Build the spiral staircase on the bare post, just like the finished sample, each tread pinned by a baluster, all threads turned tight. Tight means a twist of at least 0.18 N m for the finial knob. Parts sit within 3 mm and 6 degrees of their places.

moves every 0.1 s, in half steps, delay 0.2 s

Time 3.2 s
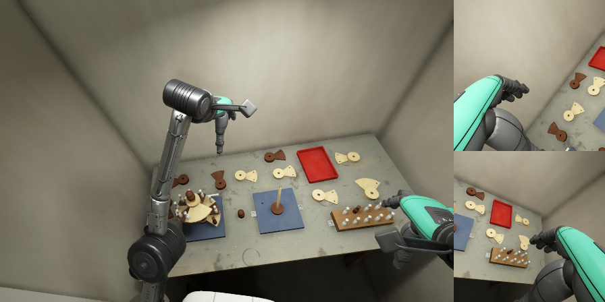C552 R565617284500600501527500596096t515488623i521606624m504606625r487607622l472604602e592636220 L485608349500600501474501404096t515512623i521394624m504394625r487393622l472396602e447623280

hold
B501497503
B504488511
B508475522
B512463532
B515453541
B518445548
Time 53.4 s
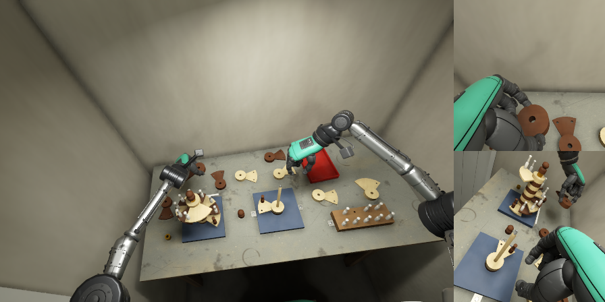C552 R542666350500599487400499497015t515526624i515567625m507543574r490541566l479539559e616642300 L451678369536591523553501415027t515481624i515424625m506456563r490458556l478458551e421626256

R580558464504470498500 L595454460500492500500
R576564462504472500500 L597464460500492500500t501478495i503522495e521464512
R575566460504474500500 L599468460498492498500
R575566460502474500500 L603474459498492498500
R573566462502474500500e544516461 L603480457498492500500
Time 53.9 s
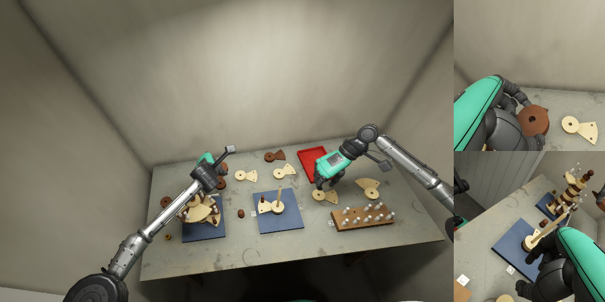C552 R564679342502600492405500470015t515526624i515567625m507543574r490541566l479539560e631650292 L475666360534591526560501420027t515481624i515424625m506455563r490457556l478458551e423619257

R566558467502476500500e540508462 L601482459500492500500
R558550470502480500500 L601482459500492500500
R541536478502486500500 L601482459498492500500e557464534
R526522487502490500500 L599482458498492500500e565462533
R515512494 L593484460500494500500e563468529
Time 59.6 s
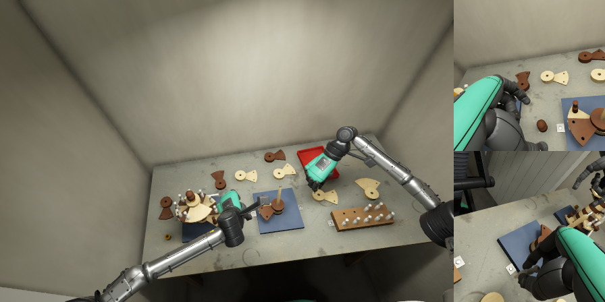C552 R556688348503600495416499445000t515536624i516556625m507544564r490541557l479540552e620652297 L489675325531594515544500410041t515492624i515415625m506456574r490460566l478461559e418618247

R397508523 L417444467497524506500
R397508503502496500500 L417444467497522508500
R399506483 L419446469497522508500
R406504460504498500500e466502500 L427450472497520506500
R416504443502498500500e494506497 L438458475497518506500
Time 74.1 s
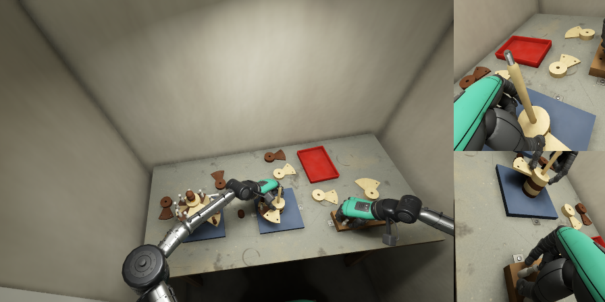C552 R580708321497600495417500555012t515528624i515566626m506544574r490540566l479539560e661646253 L523701341535590475443500418028t515483624i516425625m506455563r490457556l478458551e434642274

Rt500505500i500493500 Lt500501500i500499500
Rt500505500i501493500 Lt500501500
Rt500505500i501493500 Lt500502500i500498500
Rt500505500i501493500 Lt500502500i500498500
R500500500t501503499i501495498 Lt500505500i500494500m500500502r500501501l500501501
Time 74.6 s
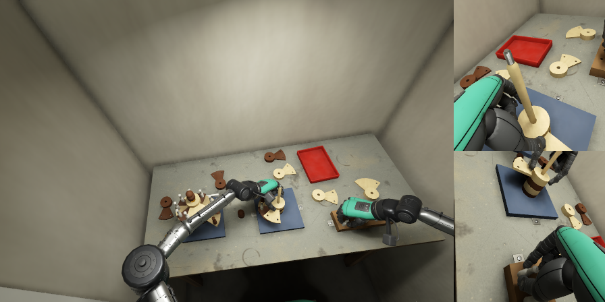C552 R580708321497600495417500555003t515533625i516558626m506544574r490540566l479539560e661646253 L523702341535590476443500418031t515485624i515423625m506455563r490457556l478458551e434642274

R500498500t501507497i502491496m500500499r500500498l500500498 L500496500t500508500i500492500m500501505r500501502l500500503
R500480500t501512495i502487494m500500497r500500497l500500497 L493478505t500506500i500494500m500502507r500502506l500501504
R500454500t501514495i502487495 L483458512m500501508r500501504l501502506
R494430497500502500500m500500497r500500497l501500497 L468440521t501500500m500500506r500503504e491474491
R481418492500508500500m500500497r500500497 L453436525500496500500r500502503l500501502
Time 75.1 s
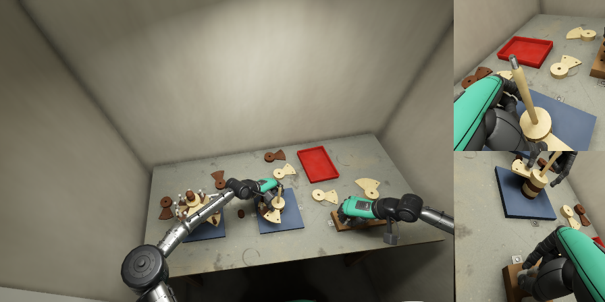C552 R580705321497600496417500555000t515534624i516555625m506544572r490540564l479539558e661646253 L522699341535590475443499418041t515492624i515415625m506457569r490459560l478459554e434641273

R454426483500520500500t502513496i502487495m500500497l501501498 L432444533500488500500t500499500m500500502r500501503l500500502
R426440474500530500500t502514496i502486495m500500497r500500497l500500498 L413464539500482500500r500500502
R414450475500534500500m500500497l500500498 L403478542500478500500
R412458480500536500500m500500497r500501497l500500498 L399488541500474500500r500499501l501500501
R413468491500538500500m500500497r500501497l500501498e452514593 L399490539500474500500r500499501e480494478
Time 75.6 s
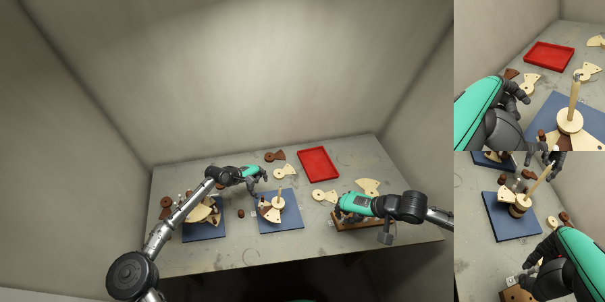C552 R569687317496600496427500568000t515535624i516556626m506544568r490540560l479540554e661644255 L505686350537591479452500412041t515492624i515415625m506457574r490461564l478461559e430637269

R415476501500538500500 L401490540500474502500r500499501e486492484
R416486511500538500500m500501497r500501498l500501499 L401490542500474502500r500500501e488498485
R418492517500538500500 L401492542500474500500e491498489
R419496524500536500500 L399492540500474500500
R419498527500536500500r499501499l500501499 L399492538500474500500
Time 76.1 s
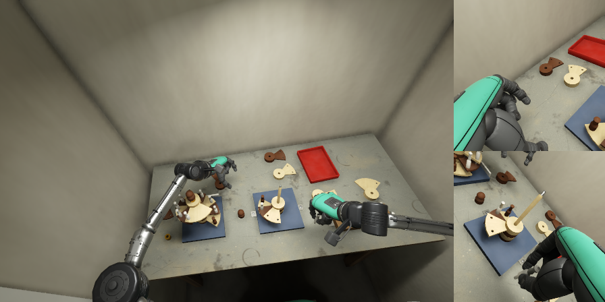C552 R547681316496600498453500589000t515535624i516556626m506545564r490541557l479541552e646648279 L479683361541591489474500403041t515492624i515415625m506457574r490460566l479461559e425636264

R418502529500538500500 L398496533500472500500
R420504532500538500500e392496553 L397502527502472502500
R420506532500536500500e391492543 L395510519502474502500
R422508530500534500500e396494531 L396518509500474500500
R435524525500530500500 L400532495500474500500
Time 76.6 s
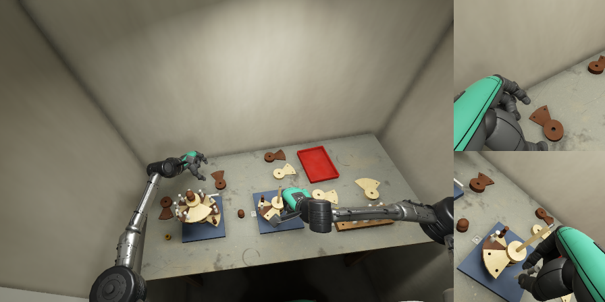C552 R525681324496600498486501599000t515535624i516556626m506545563r490542556l478542551e618649298 L451682370542591499498500400041t515492624i515415625m506457574r490460566l479461559e423637262

R451536521500522500500 L403538486500476500500
R473540509500512500500 L408548472500478502500
R492530503 L415552465500480502500e476512459
R500520500502500502500 L422556457502480500500e475510455
R502512498 L424558456500482500500
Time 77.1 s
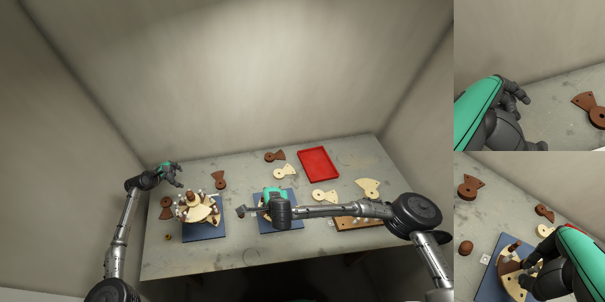C552 R512687329496600499506502600000t515535624i516556626m506545563r490542556l478542551e598651303 L427691367542591507518499402041t515492624i515415625m506457574r490460566l479461559e419640256

L430554456500484500500
L440548463500486500500
L457534473500490500500
L472520483500494500500
L485512490500496502500
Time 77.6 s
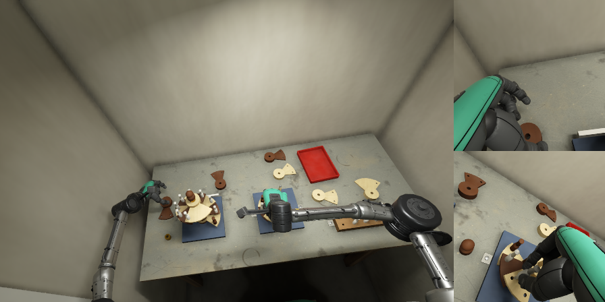C552 R512690329495600499506501600000t515535624i516556626m506545563r490542556l478542551e599652303 L407706356540590514534500406041t515492624i515415625m506457574r490460566l479461559e414644246

L492506495
Rt503513495r500501500
hold
hold
R500508500502500498500 L504518500
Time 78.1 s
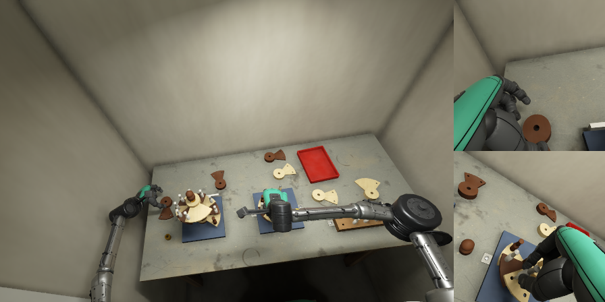C552 R512690329495600499506501600000t515535624i516556626m506545563r490543556l478542551e599652303 L404708354539591515537500407041t515492624i515415625m506457574r490460566l479461559e414645245

R498516500504500496500 L504536500
R496520500 L502540500
R498518502 L502530500
R500518502 L500518500
R500518500 L500510500
